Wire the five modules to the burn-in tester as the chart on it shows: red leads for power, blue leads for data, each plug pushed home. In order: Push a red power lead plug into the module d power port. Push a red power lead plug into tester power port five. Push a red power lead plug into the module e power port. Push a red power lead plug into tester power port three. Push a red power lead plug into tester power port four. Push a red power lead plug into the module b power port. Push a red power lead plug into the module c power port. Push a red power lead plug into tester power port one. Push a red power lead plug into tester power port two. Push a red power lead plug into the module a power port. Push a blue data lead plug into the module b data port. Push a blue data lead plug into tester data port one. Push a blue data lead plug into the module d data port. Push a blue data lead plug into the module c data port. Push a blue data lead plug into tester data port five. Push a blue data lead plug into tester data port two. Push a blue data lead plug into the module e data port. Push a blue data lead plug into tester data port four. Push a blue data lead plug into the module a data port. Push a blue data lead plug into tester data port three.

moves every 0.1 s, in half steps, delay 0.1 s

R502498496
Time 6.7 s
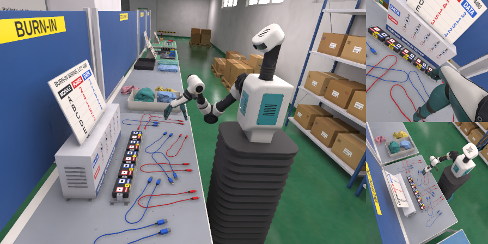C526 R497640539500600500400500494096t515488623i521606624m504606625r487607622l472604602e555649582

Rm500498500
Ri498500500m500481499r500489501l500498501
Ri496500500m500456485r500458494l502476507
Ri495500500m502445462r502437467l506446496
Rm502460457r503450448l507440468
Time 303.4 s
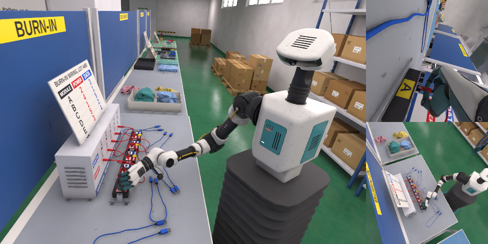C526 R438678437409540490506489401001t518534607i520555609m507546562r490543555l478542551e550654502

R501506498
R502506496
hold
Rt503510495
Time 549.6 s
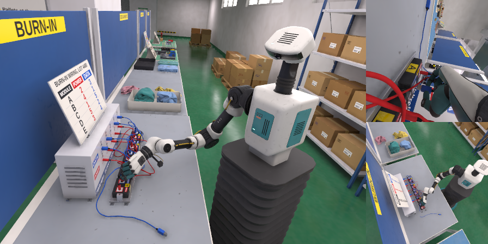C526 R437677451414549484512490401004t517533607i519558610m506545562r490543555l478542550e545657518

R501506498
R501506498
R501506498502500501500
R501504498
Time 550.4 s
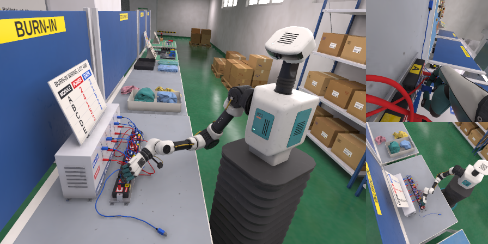C526 R437679450414549485512490401004t517533607i519558609m506545562r490543555l478542550e545658517

Rt503517491i502483489
Rt503518490i502482488
Rt503519489i504481487
hold
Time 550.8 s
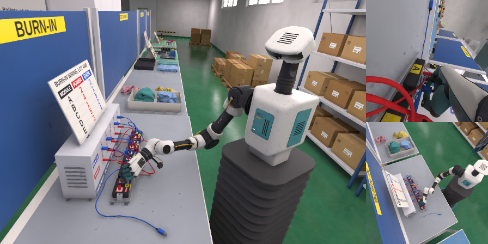C526 R437679451414549485512490401004t516533607i518558609m506545562r490543555l478542550e545658517

hold
R501502498
R502506501
R502510501
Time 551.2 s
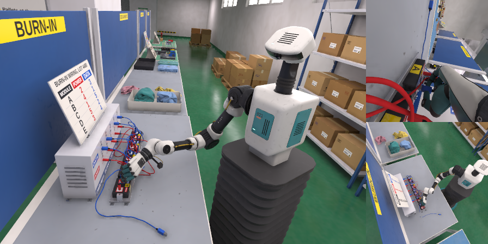C526 R437679450414549485512490401003t516534606i519558609m506545562r490543555l478542550e545658517

R502512501
R502512501
hold
hold
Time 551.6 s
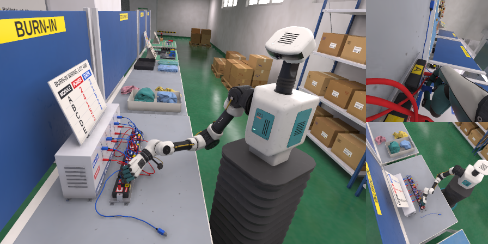C526 R437680450414549485512490401003t515534606i519558609m506545562r490543555l478542550e545658517

hold
R501508503
R501510503
R501512503
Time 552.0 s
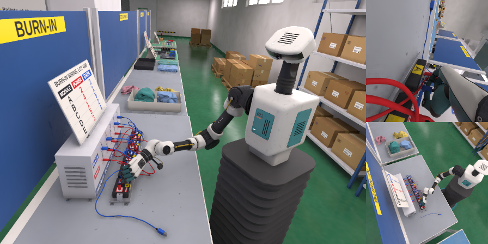C526 R437680450414548484512490401003t516534606i518558609m506545562r490543555l478542550e545658517

R501514503
R501514503
hold
hold
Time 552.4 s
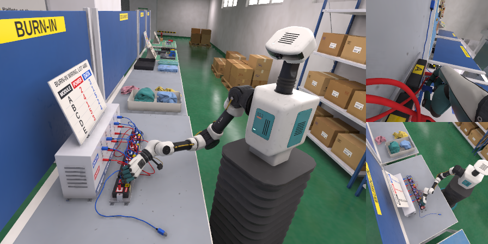C526 R437681450414548484512490401003t515534606i518558609m506545562r490543555l478542550e545658517

hold
R503516504
R502518505
R502520505
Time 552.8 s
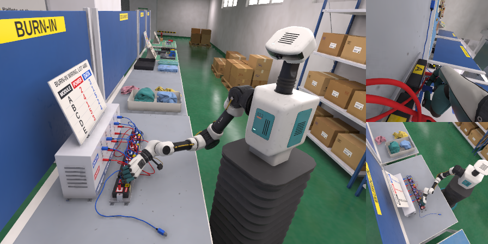C526 R437681451414548484512490401002t515534606i518558609m506545562r490543555l478542550e545658517

hold
hold
hold
R501520503
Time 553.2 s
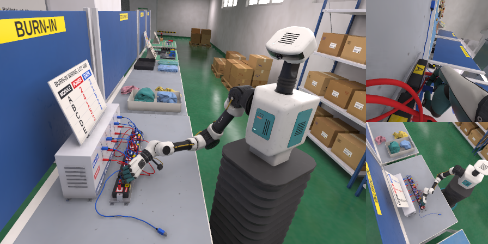C526 R437681451414548484512489401002t514535605i518559609m506545562r490543555l478542550e545658517

R501524503
hold
hold
hold
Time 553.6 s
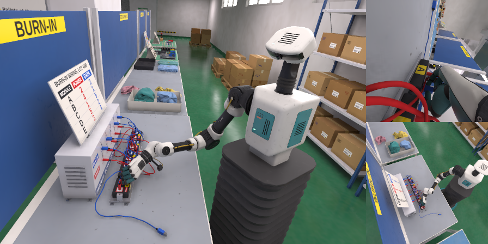C526 R437683451414548484512490401002t514535605i518559610m506545562r490543555l478542550e546658517

R501508503
R502500501
R501494498
R501490498
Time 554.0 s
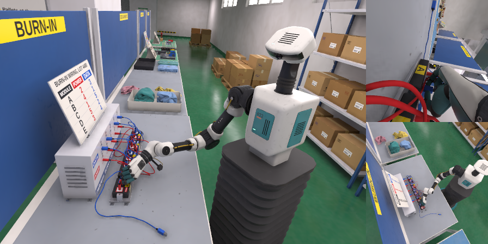C526 R437682451414549485512490401003t515535605i518559610m506545562r490543555l478542550e545658517

R501490498
hold
hold
R501496498t503516492i503482488m500499501r499500501l500500501
R501498498t502507497i501493493m500499505r499500503l501499503
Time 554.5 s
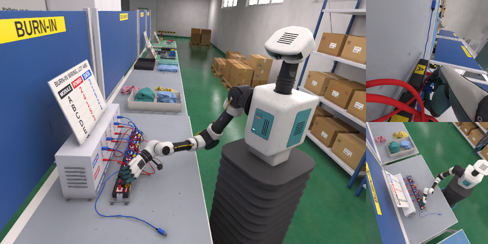C526 R437682451414549485512490401003t516534606i519559610m506545562r490543556l478542551e546658517

Rt501496501i499505497m500500507r500497508l501497507
R503498499t501491501i499510498m500499510r500498505l501498507
R509494500t501491501i499510499m500498505l500499505
R516490500i499508500m500499504r500500502
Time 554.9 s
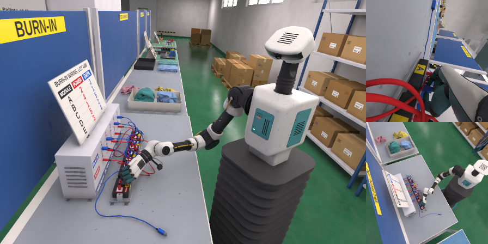C526 R437682451414549485512490401011t517528607i518565607m506544572r490541562l479539558e545658517

R529488502i499505500l500500501
R538486505r500500502l501500501
R553484508i499502501r500500502
R565480510i500499501
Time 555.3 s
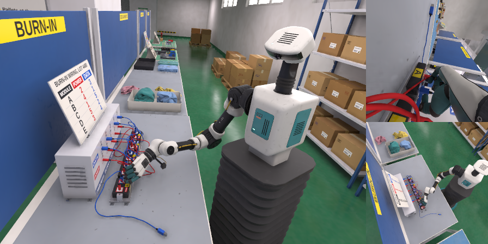C526 R444679452414549485512490401018t517525607i517572607m506543574r490541565l479539559e551658521

R580478512i500497501
R588472514r500500501
R589460512t500501500i500498500
R577446510
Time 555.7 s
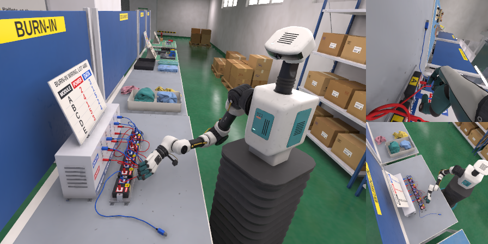C526 R458675455414549485512491401017t517525607i517569608m506543574r490540566l479539560e560657528

R553438504
R528438499
R510452494
R501466494
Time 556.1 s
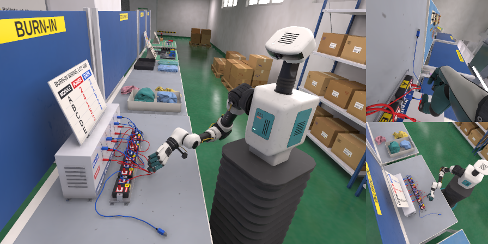C526 R468664456414549485512490401016t517525607i517569608m506543574r490540566l479539560e565653536

R498484495
hold
hold
hold
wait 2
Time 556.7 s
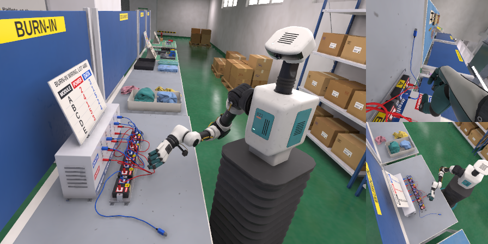C526 R468661455414549485512490401016t517525607i517569608m506543574r490540566l479539560e563652537

hold
R500498496
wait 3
Rt500499501i500501502
Rt500494508i498508510
Rt502481516i498522516
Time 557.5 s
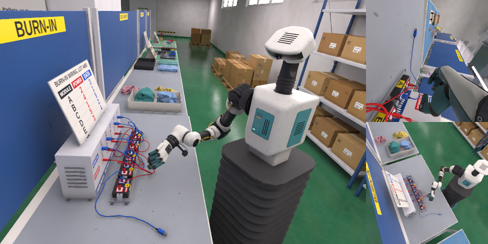C526 R468661455414549485512490401017t517525607i517570610m506543574r490540566l479539560e563652537

Rt499470515i499529513
Rt498470507i500523505
Rt499482501
Rt498493499i500506498
